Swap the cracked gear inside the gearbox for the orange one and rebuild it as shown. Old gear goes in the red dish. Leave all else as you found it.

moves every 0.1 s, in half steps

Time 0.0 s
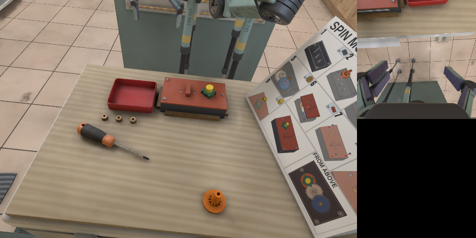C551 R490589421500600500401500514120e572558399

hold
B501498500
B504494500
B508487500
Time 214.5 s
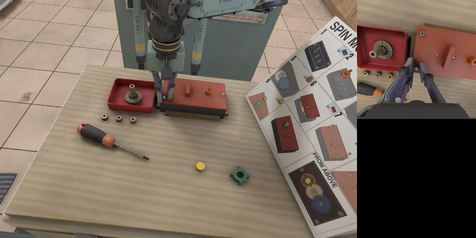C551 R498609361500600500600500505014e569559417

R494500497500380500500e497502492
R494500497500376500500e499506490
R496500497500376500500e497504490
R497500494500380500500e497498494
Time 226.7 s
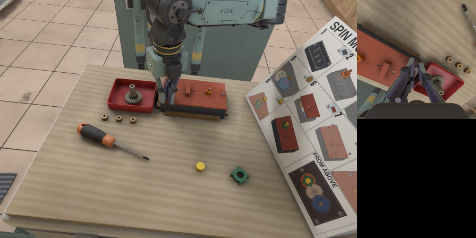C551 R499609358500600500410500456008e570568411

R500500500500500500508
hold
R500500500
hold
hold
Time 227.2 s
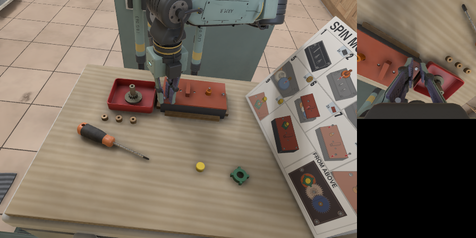C551 R499609358500600500410500456016e570568411

R500488500500480500500
R500476502500454500500
R501472506500422500503
R499476510500398500500
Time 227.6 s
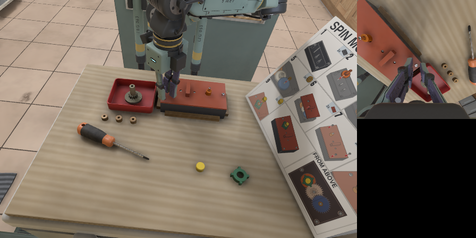C551 R499604359500600500435500424019e569562413

R500480514500388500500e495462525
R498482518500382500500e502488514
R499486520500382500500e506498511
R499490522500382500500e504492518
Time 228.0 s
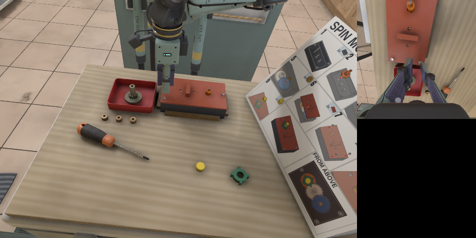C551 R499601363500600500515500401019e568557417

R499492524500384500500e504492518
R500494526500382502500e508504511
R499496524500382502500e508504513
R499500524500384500500e506500515
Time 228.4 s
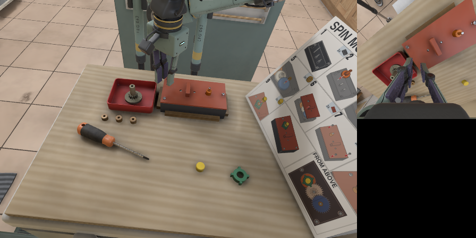C551 R499600368500600499584500446019e570557421

R500502526502384500500e506502513
R500502526500380500500e508506511
R501504524500382500500e509510509
R499506524500384500500e508504513
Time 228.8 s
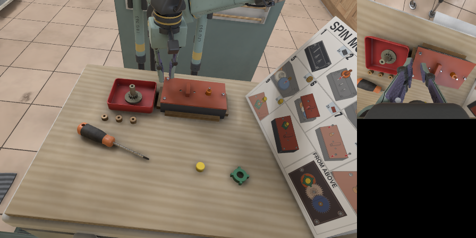C551 R499600374500600499595500530019e571558424

R499508524502384502500e506502513
R499508524502386502500e506502513
R499512520500388500500e506504511
R500516516500392500500e507510507
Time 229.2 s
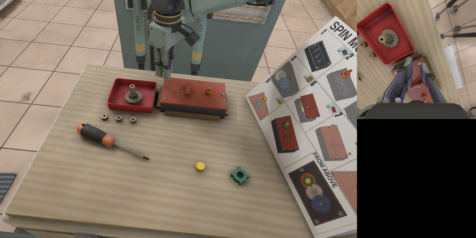C551 R498603378500600500542500591019e573558427

R499516510500406500500e504498512
R501516506500430500500e501496508
R501520504500462500500e502506502
R500522500500486500500e504510497
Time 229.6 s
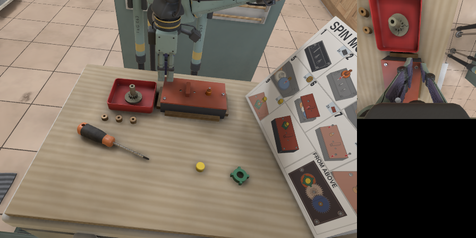C551 R498606380500600499501501600019e574559428

R500514500
hold
hold
R500500500
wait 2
R500502500500500502495
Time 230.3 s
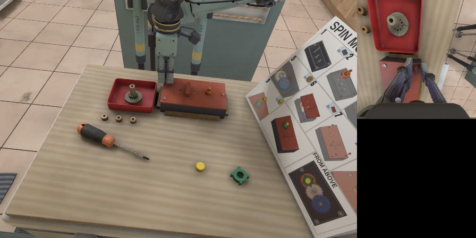C551 R498608380500600500500500600019e574559428

R502502498502500502481
hold
hold
hold
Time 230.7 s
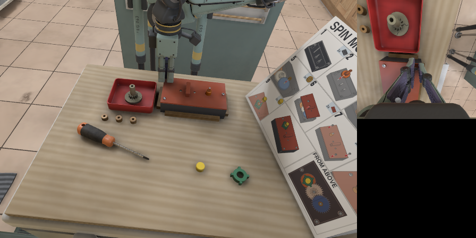C551 R499608379500600501500499600008e574560428

hold
hold
R500500500498508500500
R501500504498550500500
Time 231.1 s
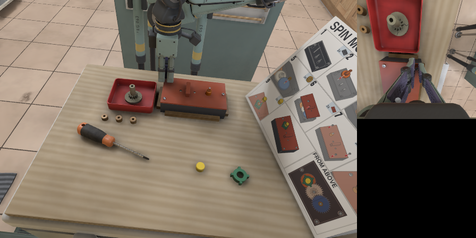C551 R499608379500600500502500600008e574560428

R501500506500596500500
R503500506500618500500e508550471
R503500504500620500500e505522491
R504500503500622500500e504514497
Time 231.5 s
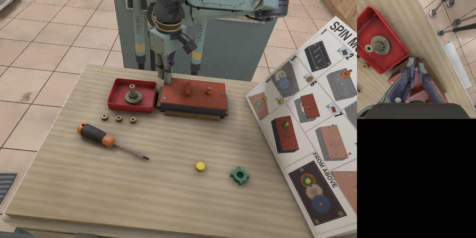C551 R499608381500600500572500570007e576568423

R504500503500622500500e504512499
R506500501500622500500e503504504
R506500501500622500500e503502506
R506500499500624500500e505504505
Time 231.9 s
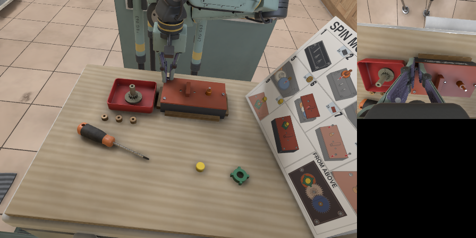C551 R500608381500600500599500488007e577570424

R506500497500624500500e503502504
R505500495500622500500e500500502
R505500495500622500500e501498504
R503500494500622500500e501494504
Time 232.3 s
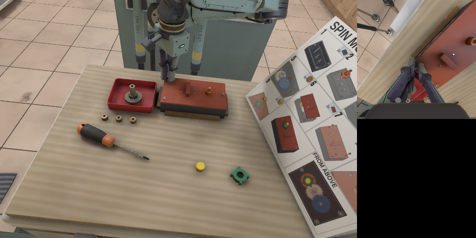C551 R501608380500600500551500414007e577570424

R501500494500622500500e498490502
R501500494498624500500e499490504
R499500494498624500500e499492504
R497500494500622500500e498492500
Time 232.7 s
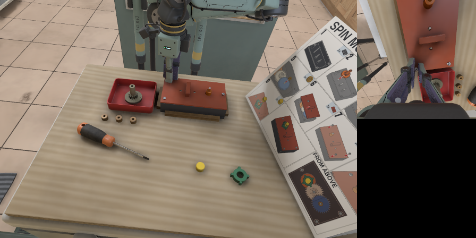C551 R502608379500600500465500406008e576569425

R497500494500624500500e496494497
R495500495500622500500e497498492
R496500497500624500500e497498492
R494500497500622500500e499500492
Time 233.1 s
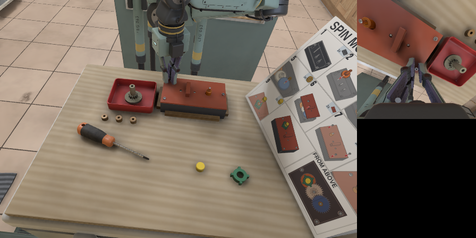C551 R501608378500600500405500469008e576568424

R494500499498622500500e497500494
R494500501500620502500e499506494
R494500501500614500510e502524482
R496500501500572500506
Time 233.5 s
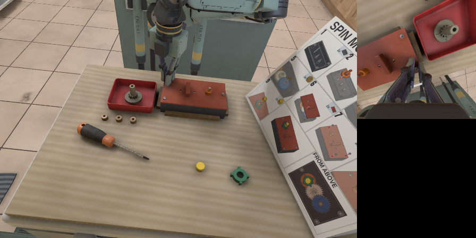C551 R499608378500600500416500554009e575570421

R498500500500526500500
hold
R500500500500492500500
R504500499500450500500
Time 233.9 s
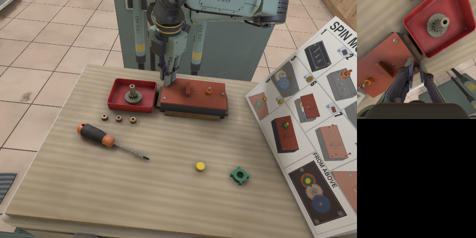C551 R499608378500600500421500562014e575571420

R506500497500404500500e497446541
R506500499500382500500
R506500499500380500500e493450539
R506500501500378500500e499478522
